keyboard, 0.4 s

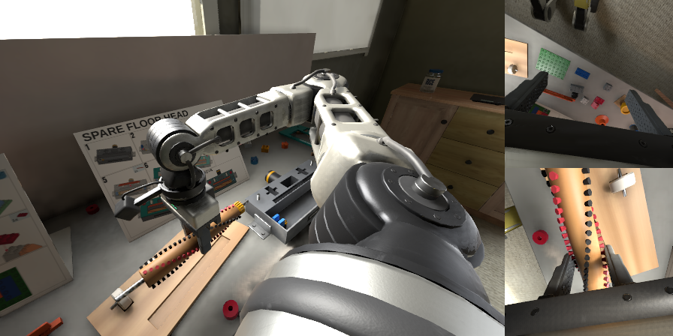R -109 342 248, 0 100 -1, -74 0 67, 42. L -269 112 -155, 0 100 0, -51 0 -86, 110. Base. Head -59 35. Camera 457, 0 57 82, 100 0 0

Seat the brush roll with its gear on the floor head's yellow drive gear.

R> d26 r2 w18 e17 x6
